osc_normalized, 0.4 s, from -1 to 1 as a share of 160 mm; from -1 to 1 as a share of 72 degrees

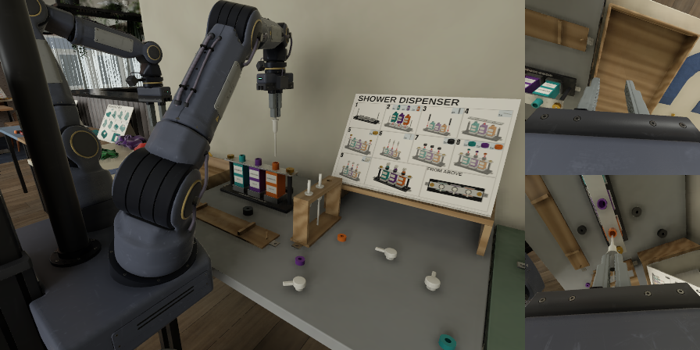R 574 -56 315, 0 0 -100, 97 -26 0, 7. L 372 299 280, 0 0 -100, -19 98 0, 38. Base. Camera -163 -608 444, 72 60 -35, 63 -77 -2

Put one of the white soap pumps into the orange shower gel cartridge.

[0.001, -0.007, -0.067, 0.000, 0.000, 0.000, 1.00, 0.000, 0.000, 0.000, 0.000, 0.000, 0.000, 0.31, 0.000, 0.000, 0.000]
